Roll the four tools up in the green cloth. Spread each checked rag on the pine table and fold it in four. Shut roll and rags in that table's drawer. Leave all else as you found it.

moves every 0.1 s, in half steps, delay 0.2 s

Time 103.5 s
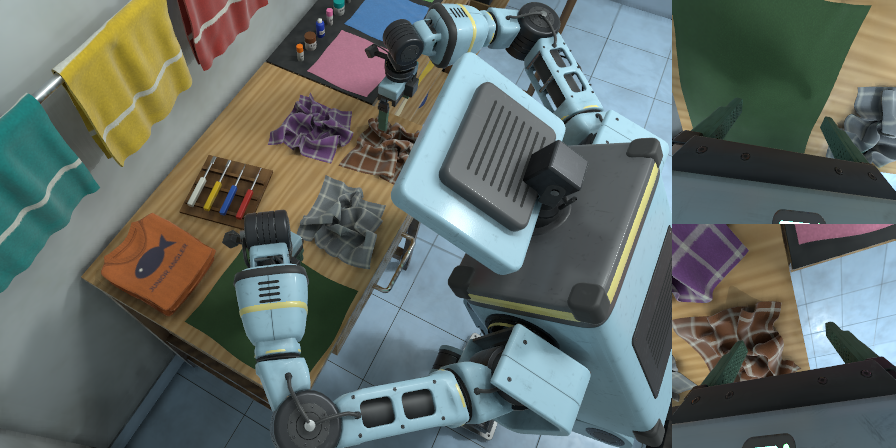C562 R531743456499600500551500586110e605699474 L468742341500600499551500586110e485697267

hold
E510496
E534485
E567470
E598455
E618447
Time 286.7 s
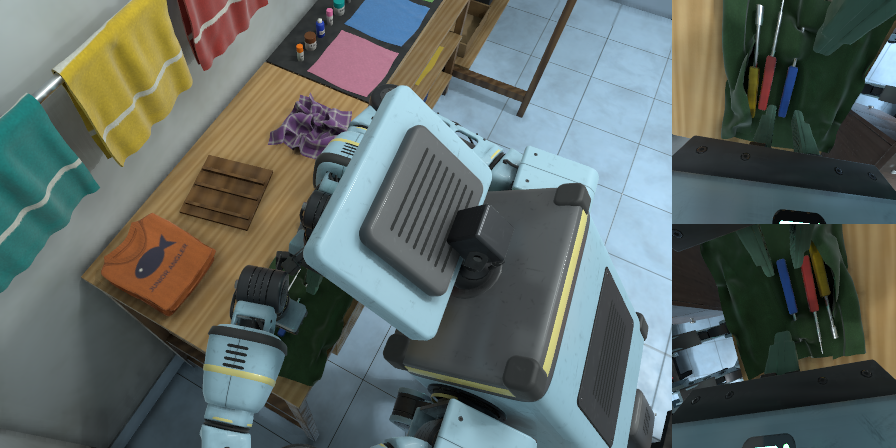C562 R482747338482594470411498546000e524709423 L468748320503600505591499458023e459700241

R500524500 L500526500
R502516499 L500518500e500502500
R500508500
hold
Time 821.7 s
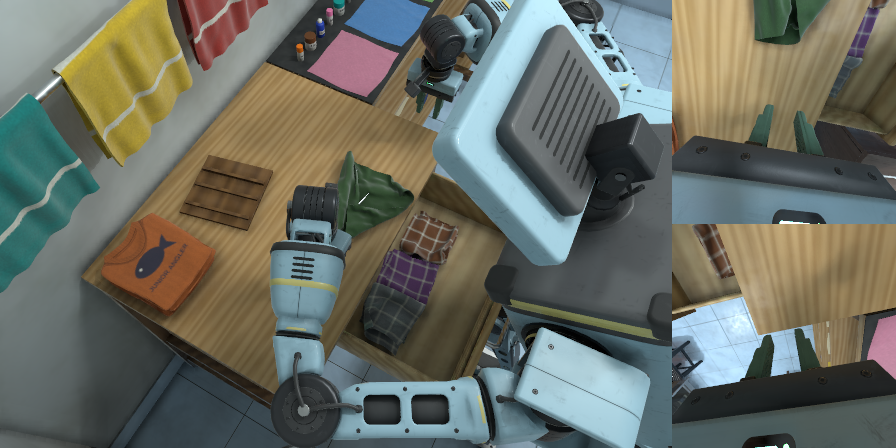C562 R549733444500600500412500548030e621689467 L488733349500600500588500452030e486690273

R477512442e457504492 L513510561
R473514433e449502489 L513512570500500500503
R470514428e442506486 L516512575
R470516425e440512482 L516512575
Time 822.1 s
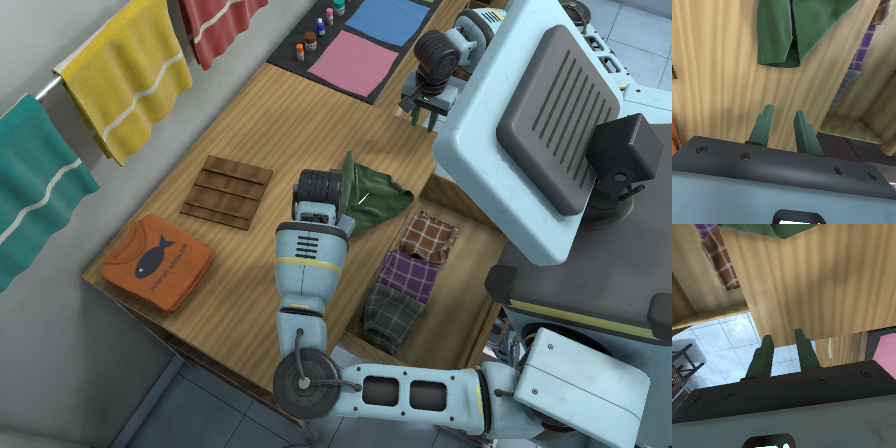C562 R544735434500600500412500548030e612690466 L491735360501600500588499452032e487690286

R471514427e438510479 L516510575
R472514431 L514512572
R475512438 L513512566
R478510448 L512508555
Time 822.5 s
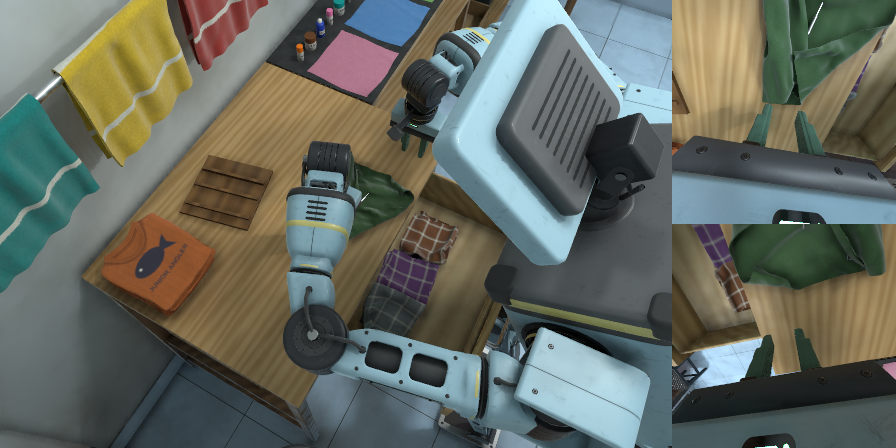C562 R538739417500600500412500548030e598692461 L494738377501600499588499452033e491691302

R484508463 L509506538
R492506477 L506504524e510494522
R496504489 L502502512
hold
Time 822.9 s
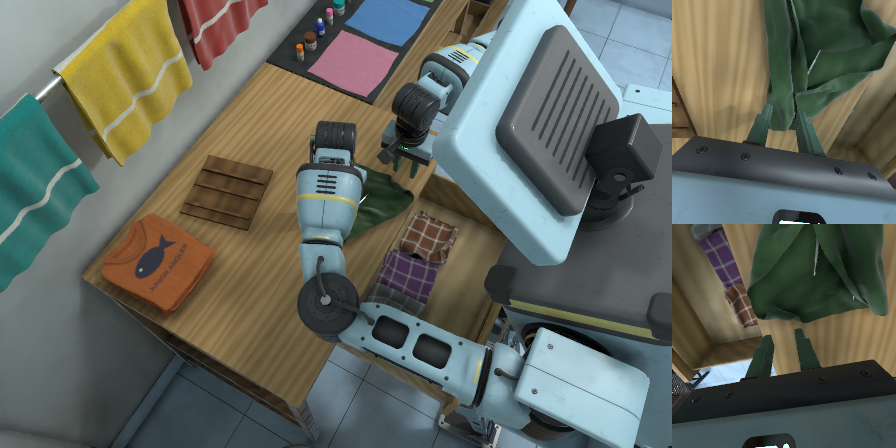C562 R534741408500600500412500548030e591694458 L496739387500600500588499452033e495691311

R500500500
hold
R501500502500500500497 L500500500500502500500
R502500504500500500497 L502500499500516500500
R505500509 L504502500500530500500
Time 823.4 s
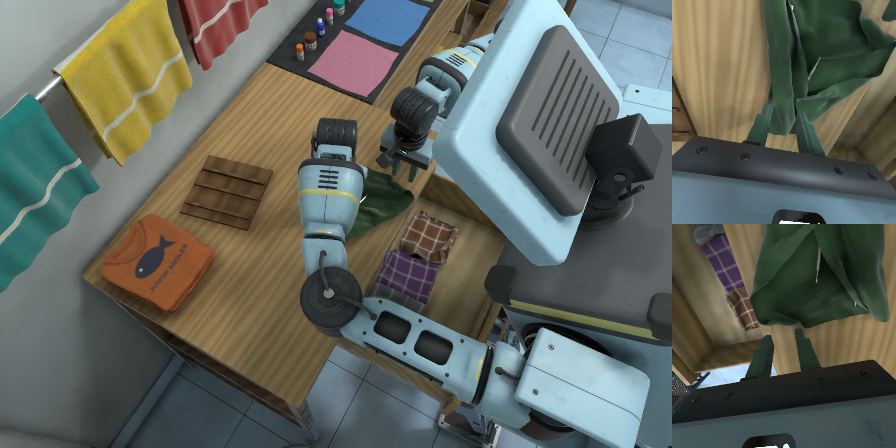C562 R533741407500600500412500548027e591694457 L496740388500600500587500452033e495691311

R509500516 L506502499500536500500
R513500520 L511502499500538500500
R515500524 L512502498500538500500
R515500528500498500497 L512502498500538500500
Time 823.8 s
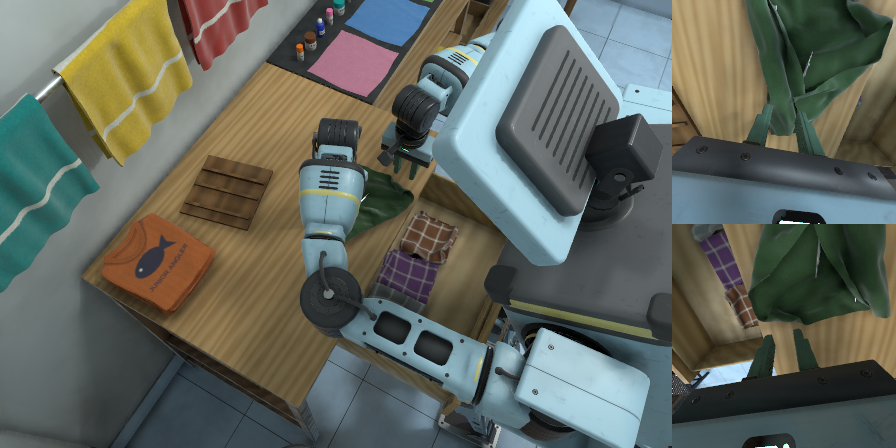C562 R535741410500600500412500548027e594694459 L498740388500600500572500431033e495691311

R516500530 L514502497500536500500
R518500529 L516504496500536500503e498496496
R516500525 L516504496500536500500
R512500523500502500497 L515504499501536502500
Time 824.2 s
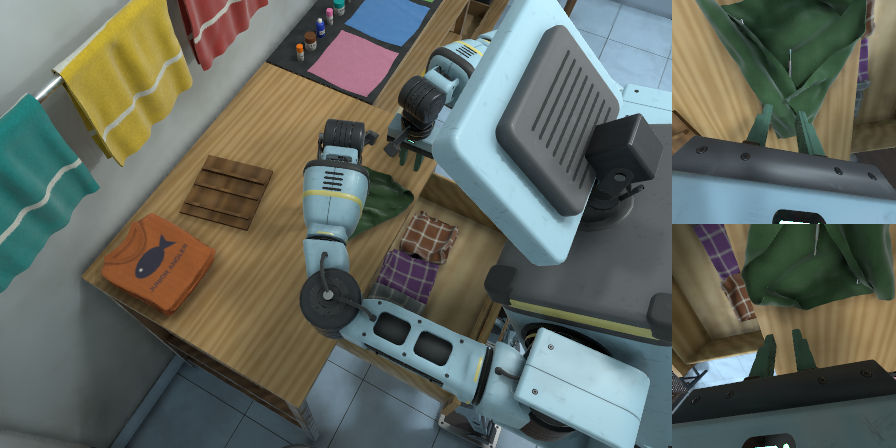C562 R538741415500600500412500547024e600694462 L501740387500600500553500415034e495691311

R510500518 L515506499500536500500
R506500511 L512504498500538500500
R503500505 L512504498500538500500
L511506499500536500500
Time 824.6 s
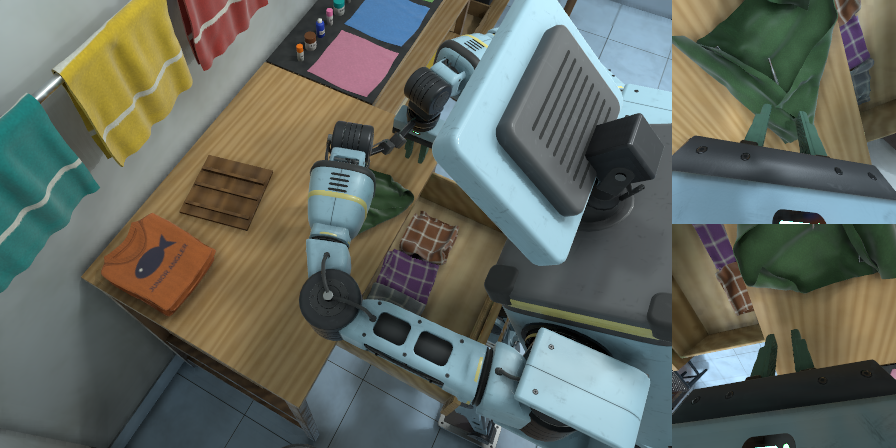C562 R541741420500600500412500548021e604694463 L504741387500600500527500404036e495691311

L509508500500532500500
L507510501500530500500
L505512502500528500500
L505514502500528500500
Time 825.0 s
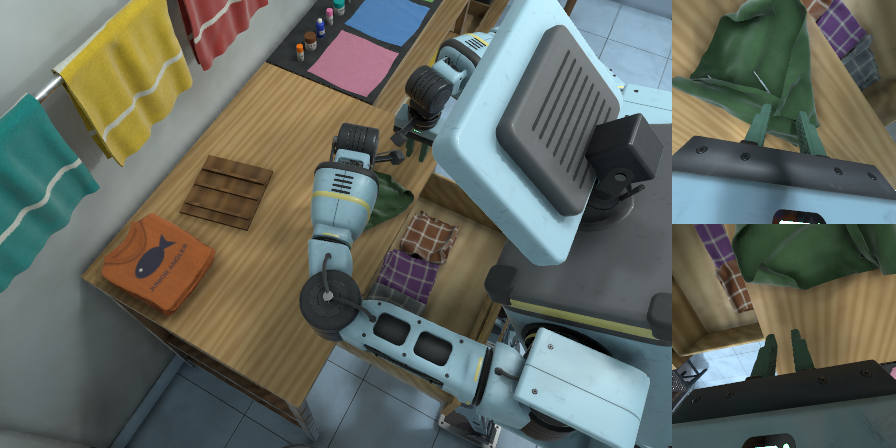C562 R541741420500600500412500548021e605694463 L506743387500600500501500400036e495692311

L505514502500528500500e501498502
L504516500500528500500
L502516499500516500500
L500518500
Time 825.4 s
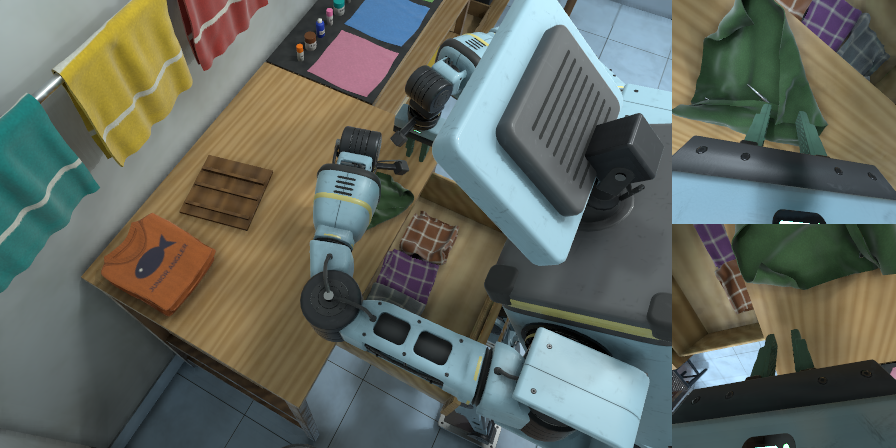C562 R541741420500600500412500548021e604694463 L507746387500600500477500403036e495693311

L498518501500500500500
L500518500
L500514500
L500510500
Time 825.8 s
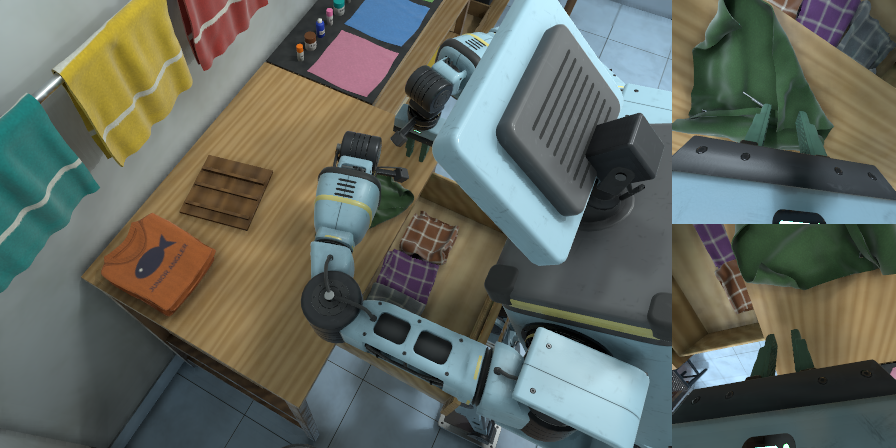C562 R541741420500600500412500548021e604694463 L507750387500600500475500403036e496695311

hold
hold
hold
hold
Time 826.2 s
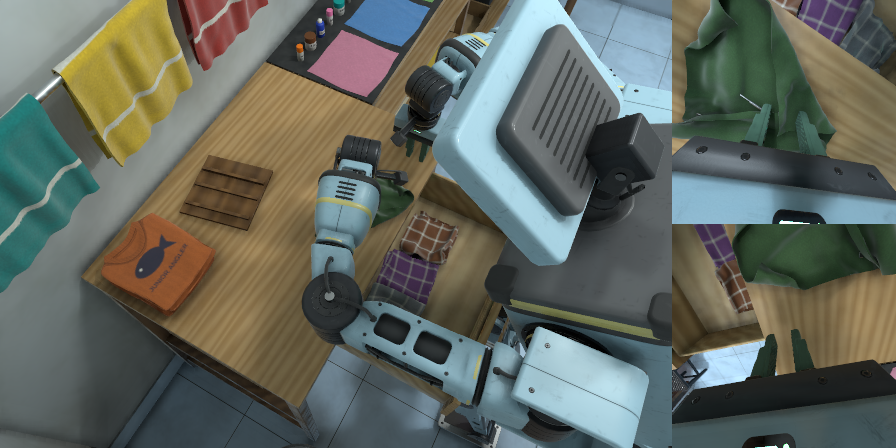C562 R541741420500600500412500548021e604694463 L507752387500600500475500403036e496696311

hold
L500500500500500500495
L501500502
L501500502500500500497
hold
L500500500500500500495
L499500503
